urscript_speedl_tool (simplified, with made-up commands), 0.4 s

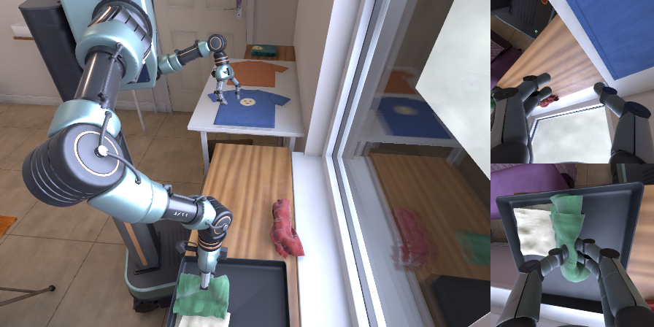R -99 739 357, -13 98 -17, 4 18 98, 1, tips 0 -11 146, 12 6 148, -12 8 148. L -59 604 1120, 22 92 -33, 72 7 69, 65, tips 0 42 145, 12 -40 146, -12 -40 146. Base. Camera 846, 1 66 75, 100 -1 0

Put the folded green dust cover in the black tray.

right: speedl(in_tool([-0.004, 0.055, 0.027, -0.27, -0.11, -0.01]), a=5)
right: rq_move(255)
right: set_thumb([0.000, 0.000, 0.000])
right: set_index([0.000, 0.000, 0.000])
right: set_middle([0.000, 0.000, 0.000])
left: speedl(in_tool([0.000, 0.000, 0.000, 0.00, 0.00, 0.00]), a=5)
left: rq_move(124)
left: set_thumb([0.000, 0.000, 0.000])
left: set_index([0.000, 0.000, 0.000])
left: set_middle([0.000, 0.000, 0.000])
set_base([0.000, 0.000, 0.000])
